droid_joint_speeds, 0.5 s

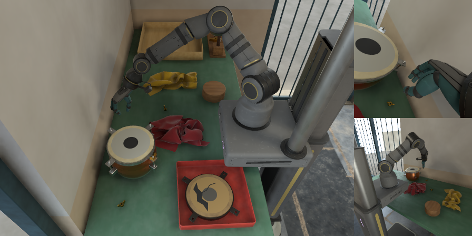R joints 52 47 53 96 -27 24 -23, 572 -30 186, -1 1 -100, 90 44 0, 22, tips 13 22 105, 18 57 105, 4 57 106. Torso joints 587. Base. Camera 339 726 945, 1 -69 -73, -100 -1 0

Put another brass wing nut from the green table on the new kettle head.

[0.02, 0.85, 0.05, -0.55, -0.16, 0.22, -0.86, 0.73, 0.000, 0.000, 0.000, 0.000, 0.000, 0.000, 0.000, 0.000, 0.000, 0.000, 0.000, 0.000, 0.000]
